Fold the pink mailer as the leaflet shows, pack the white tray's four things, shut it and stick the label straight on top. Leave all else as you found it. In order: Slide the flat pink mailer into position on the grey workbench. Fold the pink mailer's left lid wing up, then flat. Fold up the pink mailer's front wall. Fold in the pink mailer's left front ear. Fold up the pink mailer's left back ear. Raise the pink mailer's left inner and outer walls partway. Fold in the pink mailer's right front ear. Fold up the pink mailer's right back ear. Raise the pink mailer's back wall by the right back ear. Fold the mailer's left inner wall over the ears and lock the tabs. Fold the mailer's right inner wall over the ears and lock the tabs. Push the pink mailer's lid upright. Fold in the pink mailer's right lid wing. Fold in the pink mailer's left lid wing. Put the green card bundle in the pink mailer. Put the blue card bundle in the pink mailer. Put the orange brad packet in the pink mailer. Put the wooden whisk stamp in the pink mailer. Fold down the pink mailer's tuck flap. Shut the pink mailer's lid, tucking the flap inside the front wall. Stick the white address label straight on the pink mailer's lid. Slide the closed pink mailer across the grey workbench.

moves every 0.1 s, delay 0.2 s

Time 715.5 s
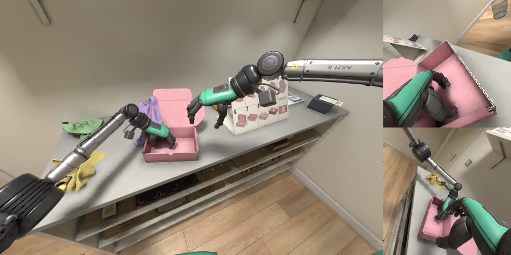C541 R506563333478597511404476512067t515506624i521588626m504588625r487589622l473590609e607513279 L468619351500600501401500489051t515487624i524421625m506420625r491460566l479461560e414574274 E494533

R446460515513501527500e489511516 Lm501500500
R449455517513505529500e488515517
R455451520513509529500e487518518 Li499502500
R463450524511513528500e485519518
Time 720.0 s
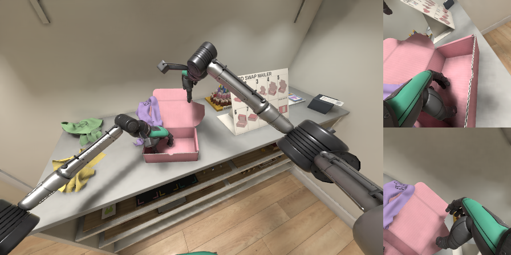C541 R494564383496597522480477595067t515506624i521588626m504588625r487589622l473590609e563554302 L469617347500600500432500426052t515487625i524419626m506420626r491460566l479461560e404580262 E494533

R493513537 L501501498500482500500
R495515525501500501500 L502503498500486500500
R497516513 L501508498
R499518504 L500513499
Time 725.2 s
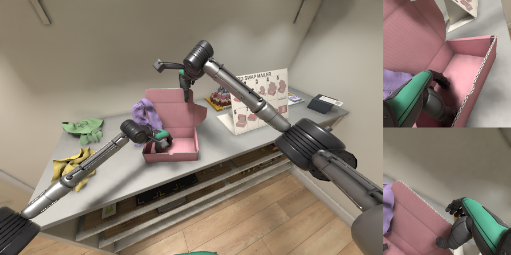C541 R492562377495597523480477595067t515506624i521588625m504588625r487589622l473590609e566556302 L470619347500600501455501411052t515487625i524420626m506419626r491460566l479461560e406583261 E494533

R520498500
R531498505499500503500
R536500512497500508500
R531504521495500513500
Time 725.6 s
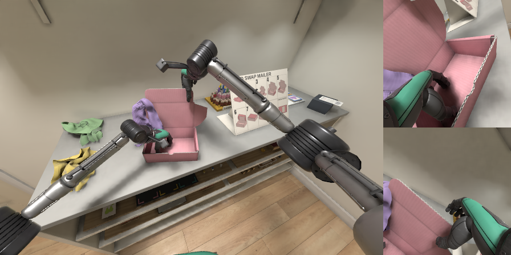C541 R497561376495597523480476595067t515506624i521588625m504588625r487589622l473590609e572557300 L470619347500600501455501411053t515487625i524419626m506419626r491460566l479461560e406583261 E494533

R523508526494500516500e513505494 Li500500499m500501500
R515512528494501518500
R512514526494501518500
R510518522494501518500 Lt502493499
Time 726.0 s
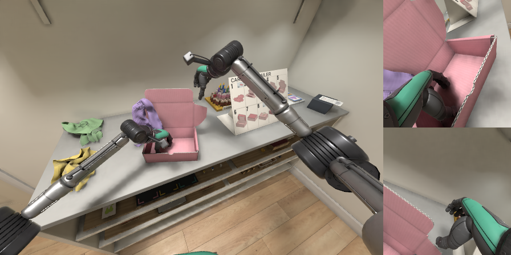C541 R508563384476596517484479597067t515506624i521588625m504588625r487589622l473590609e578559298 L470619347500600500455500410053t515487625i524419625m506419625r491460566l479461560e406583261 E494533

R509520518494501518500
R507523514494500519500 Li500500501
R506526511494500519500
R506530507494501518500 Lt502492500
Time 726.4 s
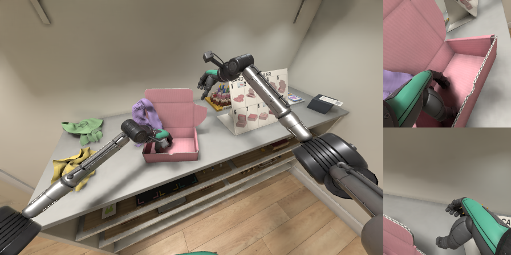C541 R511569391452587509490485598067t515506624i521588625m504588625r487589622l473590609e578564296 L470619347499600500455500411053t515487624i524420625m506420625r491460566l479461560e406583261 E494533

R507532504494501518500
R507534500493501518500
R507535497493501518500
R506530491495501515500
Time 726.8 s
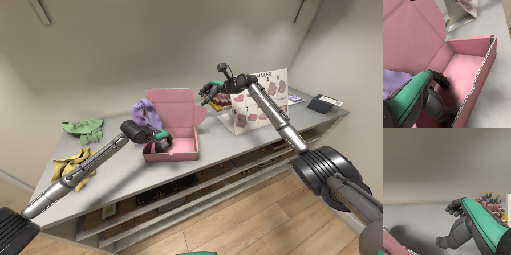C541 R513580392431572502494491599067t515506624i521588625m504588625r487589622l473590609e578573291 L470619347500600501455501411053t515487624i524420625m506419625r491460566l479461560e406583260 E494533

R505521484497500510500
R502511479498500505500 Lt502491500
R499503476
R495499476e517507483
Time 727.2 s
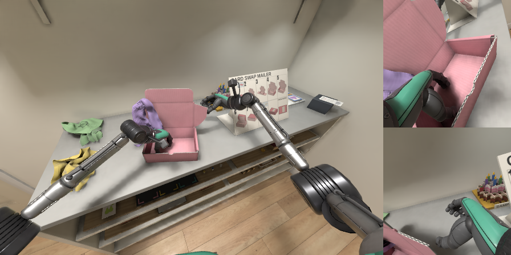C541 R515590386419558499496497600067t515506624i521588625m504588625r487589622l473590609e582581283 L470619347500600501455501411053t515487624i524420625m506420625r491460566l479461560e406583260 E494533

R490498476e514505486
R484498480t501498500e507505490
R479497485e501505495 Lt502491500
R475497492t501496500
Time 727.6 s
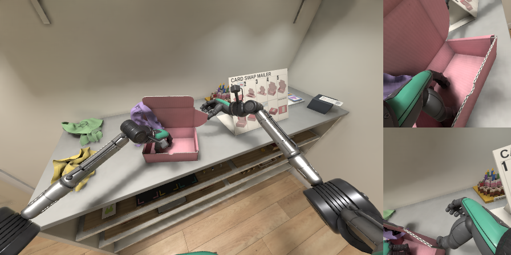C541 R513589376418558499497497600065t514508624i521588625m504588625r487589622l473590609e587584277 L470619347500600501455501410053t515487624i524420625m506420625r491460566l479461560e406583260 E494533

R473497499t501495500 Lm499501500
R473497506t501494500 Lt502491500
R475499511
R483501510t500495499 Lt502491501
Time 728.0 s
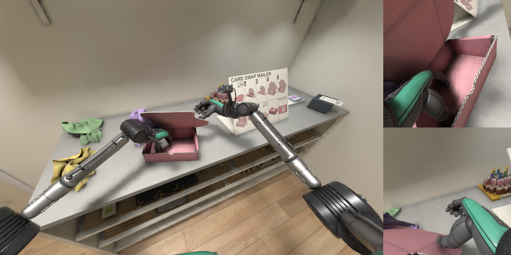C541 R503586373418557498496498600065t515508625i521588625m504588625r487589622l473590609e583584279 L470618347500600501455501410052t515487624i524420625m506420625r491460566l479461560e406583260 E494533

R492501507 Lt502491501
R498502504500500500500t500496499
Lt502491500m501499500
Rt500498500
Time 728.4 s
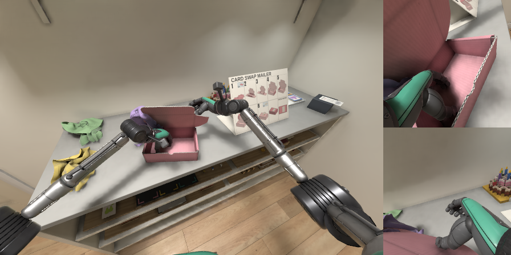C541 R498586375418558498496498600069t516504624i521588625m504588625r487589622l473590609e580584282 L470618347500600500455500410051t515486625i524419625m505420625r491460566l479461560e406583261 E494533

hold
Rt499499500 Lt502492499
R501501504
R506499512
R513498520t499499500 Lt502492499
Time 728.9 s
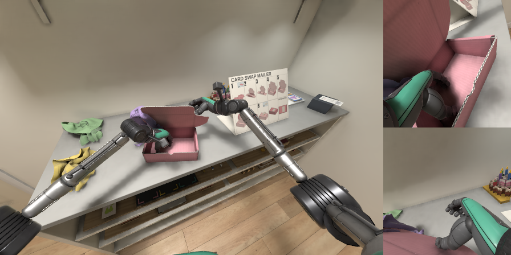C541 R498586375418557498496498600069t516504624i521588625m504588625r487589622l473590609e580584282 L470618347500600500455500410052t515486625i524419625m506420625r491460566l479461560e406583261 E494533

R518499524
R520503524
R524509522t499500500
R526514519t500501500
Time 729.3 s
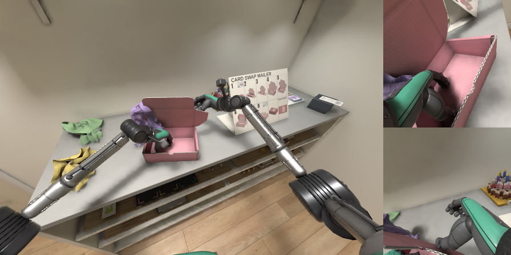C541 R503585382418557498496498600069t515504624i521588625m504588625r487589622l473590609e579580286 L470618347500600501455500410052t515487624i524419625m506419625r491460566l479461560e406583261 E494533

R525514517t500502500 Li499501500
R520512514
R511508509
hold
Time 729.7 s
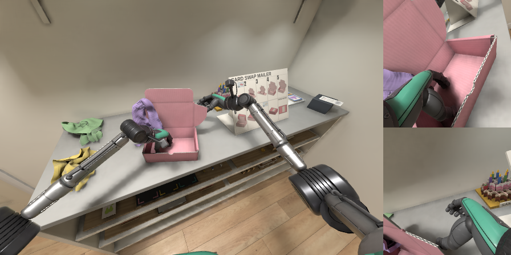C541 R513589389418557498496498600068t515505624i521588625m504588625r487589622l473590609e578578287 L470618347500600501455501410052t515487624i524419625m506420625r491460566l479461560e406583260 E494533

hold
Li500501501m500500501
R500502502
hold
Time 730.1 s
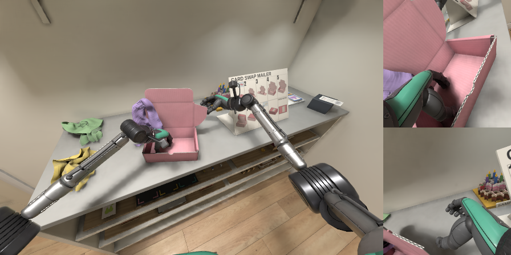C541 R515590390418557498496498600068t515505624i521588625m504588625r487589622l473590609e578578287 L470618347500600501455500411052t515487624i523419625m506420625r491460566l479461560e406583261 E494533

R500503502 Li500501500
hold
hold
hold
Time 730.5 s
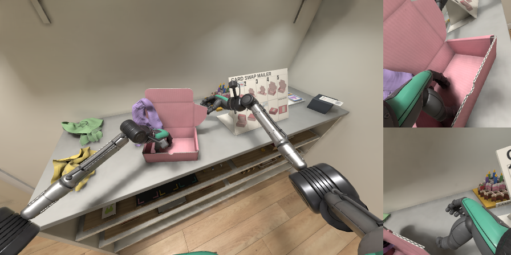C541 R515590390418557498496498600068t515505624i521588625m504588625r487589622l473590609e579579287 L470618347500600501455501411052t515487624i524420626m506420626r491460566l479461560e406583260 E494533

hold
L500512500
L501507500t503491500
L502501500m499500500
L503496500499502500500t502495500
L505495501500508500500t500501500m500499500
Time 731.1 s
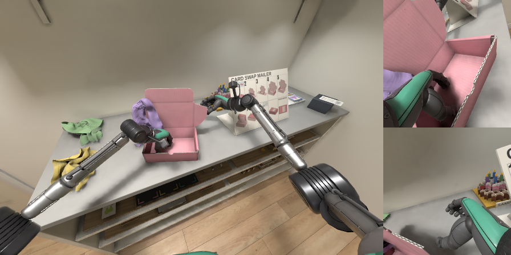C541 R515591390418557498496498600068t515505624i521588625m504588625r487589622l473590609e579578286 L470618347500600501456500410047t516482624i523420626m506420625r491460566l479461560e406583260 E494533

L505497502500514500500t498506500
L506500502500517500500t498507500i500499500
R500501500 L506500503500518500500
L505500503500518500500t499503500
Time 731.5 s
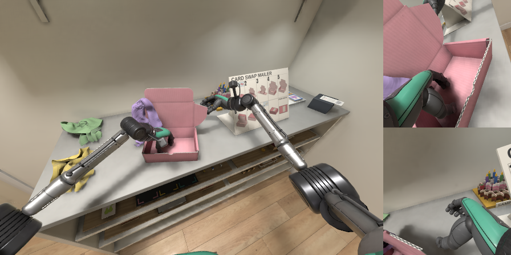C541 R515591390418557498496498600068t515505624i521588625m504588625r487589622l473590609e579578286 L472617347499600500444500417047t516483624i523421626m506420625r491460566l479461560e406581262 E494533

L505500503500518500500
L505501503500518500500
L506501502499518500500
L505500502499518499500
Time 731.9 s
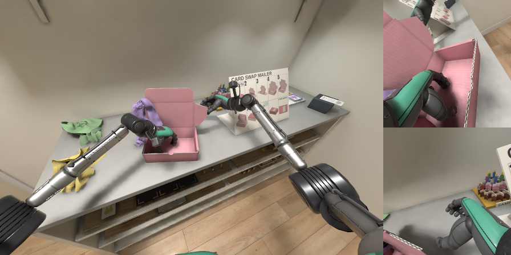C541 R515591390418557498496498600068t515505624i521588625m504588625r487589622l473590609e579578286 L474617348499600500425500434052t515486624i523420626m506420625r491460566l479461560e408579266 E494533

L505500503500518499500
L505500503500518500500
L505501503500518500500
L506500503500518500500
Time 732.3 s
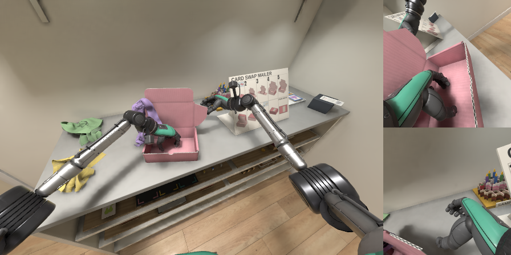C541 R515591390418557498496498600068t515505624i521588625m504588625r487589622l473590609e579578286 L476617349500600500410500456052t515487624i523420626m506420625r491460566l479461560e412577270 E494533

L506501503500517500500
L504504503500516500500
L502509503500514500500
L501512501500510500500
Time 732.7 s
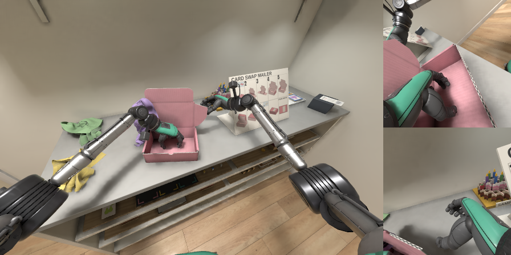C541 R515591390418557498496498600068t515505624i521588625m504588625r487589622l473590609e579578286 L479618351500600500402500480052t515487624i523420626m506420625r491460566l479461560e418575275 E494533

L500515500500505501500
L499516499
hold
Lt497498500i501497500
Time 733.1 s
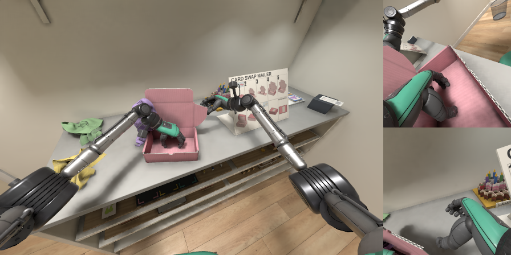C541 R515591390418557498496498600068t515505624i521588625m504588625r487589622l473590609e579579287 L479619353501600501400501492052t517488624i523422625m506421625r491460566l479461560e421574278 E494533

Lm501498500
R500501501 L498516499499500501500i502496500
R500500492 Lt496497501i502496501
R501500482
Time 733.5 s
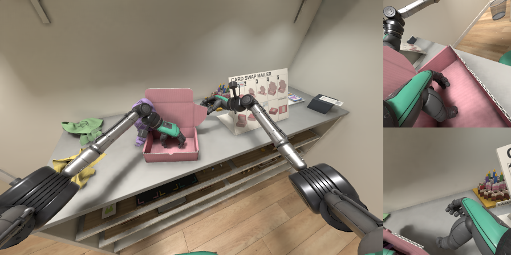C541 R515591390418557498496498600068t515505624i521588625m504588625r487589622l473590609e579579287 L479619353500600501400500492052t517488624i523421625m506420625r491460566l479461560e421574278 E494533

R500499477 Li501496501m500498501
R498499476 Lt495497500
R494499476 Lt494497500i501495501
R491499477t501497500
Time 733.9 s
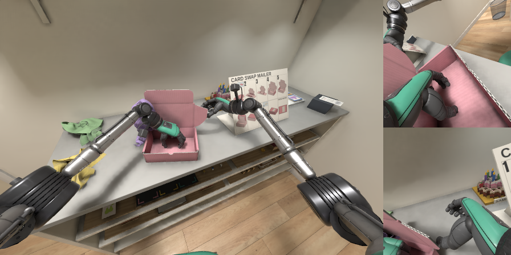C541 R515590381418558499497497600065t514508624i521588625m504588625r487589622l473590609e585583280 L479618353500600501400500492052t517487625i524421625m507419625r491460566l479461560e421573278 E494533

R487499480
R484499484t502494500 Lt493497499i502494501m499499501
R488500492t503493500e502500497
Rt503493500 Lt493497499
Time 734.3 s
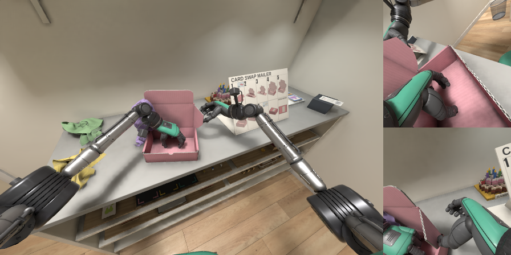C541 R511589372418558499496497600064t513509624i521588625m504588625r487589622l473590609e588585275 L479618353500600501400500492052t517487625i523421625m507419625r491460566l479461560e421573278 E494533

R500501502t503494500 Lt493497499i502493500
hold
hold
R491499503 Lt495497500i502493500m500500501
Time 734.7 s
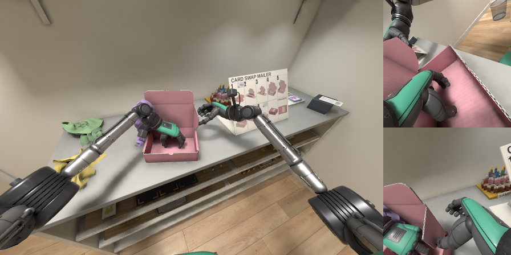C541 R510589371418557498496498600069t515504624i521588625m504588625r487589622l473590609e588585275 L479619353501600501400501492052t514487624i524420625m506419625r491460566l479461560e421574278 E494533

R482496504t502498500 Lt496497500
R478494506
R479494509t503500500 Lt497497500
R481496513t503501500 Li500497501
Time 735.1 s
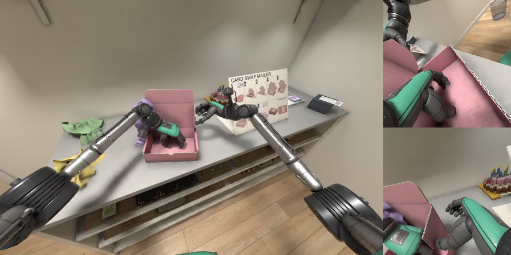C541 R504587372418557498496498600071t515502624i521588625m504588625r487589622l473590609e585585278 L479619353501600501400501492053t513487624i525418625m506420625r491460566l479461560e421574278 E494533

R483498514 Lt498497501
R489500510t503502500 Li499498501
Rt502502501 Lm501499500
Rt502503501 Lt499498500
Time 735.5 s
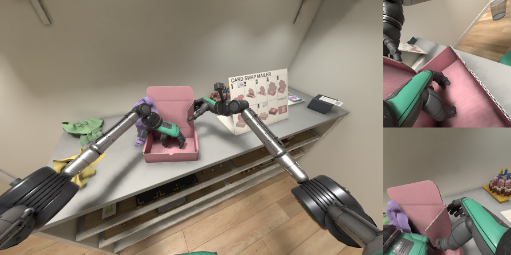C541 R498586375418557498495498600070t515503624i521588625m504588625r487589622l473590609e579584282 L479619353501600501400501492053t513486625i525417626m506420626r491460566l479461560e421574278 E494533

L498517499i499499500
Rt501500500i500498500m500499500r500499500l500499500 Li499499500
R499502502t500498500i500494500m500495500r500495500l500495500 Lt500498500i499500500
R498502501 Lt501498500
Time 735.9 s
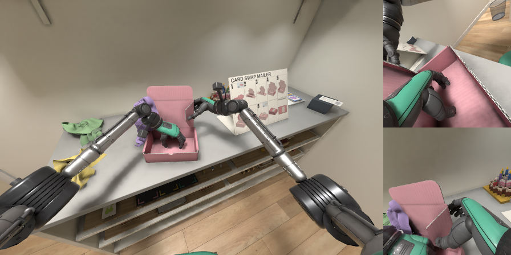C541 R498586375418557498496498600068t516505625i521588625m504588625r487589622l473590609e579584282 L479619353501600501400501493053t513487625i524418626m507419625r491460566l479461560e421574278 E494533

R497502501t500499500i500495500m500495500r500495500l500495500
R497502501t500499500i500495500m500495500r500495500l500495500 Lt502497500i499501500
R497501501i500495500m500495500r500495500l500495500
R497502500i500495500m500495500r500495500l500495500 Lt503497500i498502500
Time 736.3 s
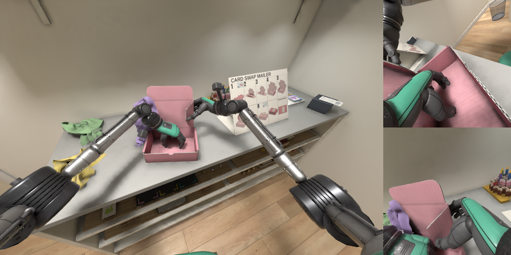C541 R497586375418557498496498600063t515503625i521580625m504582625r487582622l473582609e579584282 L479619352501600501400501493053t513487624i524418626m507420625r491460566l479461560e421574278 E494533

R496502500t501499500i500495500m500495500r500495500l500495500
Ri500495500m500495500r500495500l500495500
R497501501t501499500i500495500m500495500r500495500l500495500 Lt504497500i498503500m500499500
R497501501i500495500m500495500r500495500l500495500
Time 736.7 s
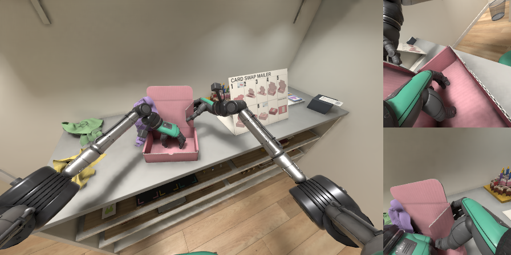C541 R496586374418557498496498600058t514501625i521574625m504575625r487576622l473576609e579584282 L479619352501600501400501493053t513487624i524418625m506420625r491460566l479461560e421574278 E494533

R497502500i500495500m500495500r500495500l500495500 Lt505497500
R497502501i500495500m500495500r500495500l500495500 Li498504500
Ri500495500m500495500r500495500l500495500 Lt505496501
R498502502i500495500m500495500r500495500l500495500 Lt506496501
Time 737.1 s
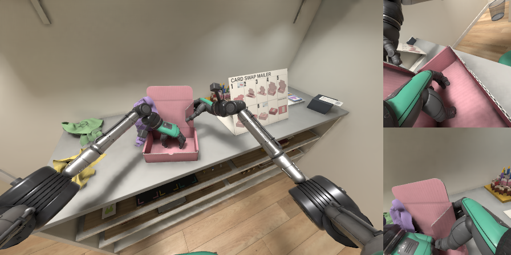C541 R495586373418557498496498600053t514500624i521567625m504569625r488569622l473569609e579585281 L480619352501600501400501493054t513488624i524418625m506420625r491460566l479461560e421574278 E494533

R499502502i500495500m500495500r500495500l500495500 Li498505500
Ri500495500m500495500r500495500l500495500 Li499505500
Ri501500500m500495500r500495500l500495500 Lt507495500
Ri500501500m500495500r500495500l500495500
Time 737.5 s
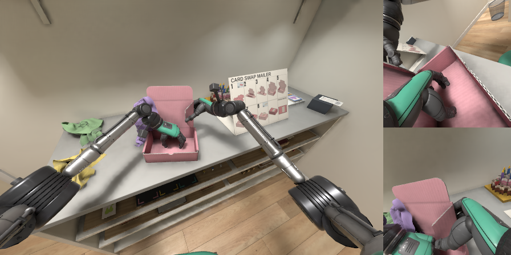C541 R495586373418557498496498600048t514499624i521562626m504562625r488563622l473563609e579585281 L480619352500600501400500493053t513488624i523419625m507419625r491460566l479461560e421573279 E494533

Rt501501500m500495500r500495500l500495500
Rt501502500i500498499m500499499r500496500 Lm499500501
Rt501521501i500490497m500496498l500499500
Rt502539497i499482494m500492496 Lt507495501i499505501
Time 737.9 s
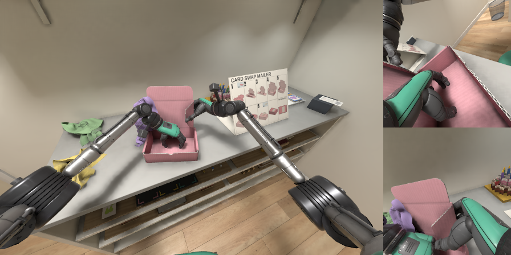C541 R495586373418557498496498600046t514499624i521562625m504558626r487557622l472557609e579585281 L480619353500600501400500494054t514488624i523419625m506419625r491460566l479461560e421573278 E494533

R499501502t503545492i499479491m501489494 Lt508494501
Rt503530493i499482491m501493496 Li499505500
R500500502t502525489i497474490m501485497r500494500l500495500 Lt508494500
Rt502520492i496476492m500487499r500491500l500492500 Li499506499
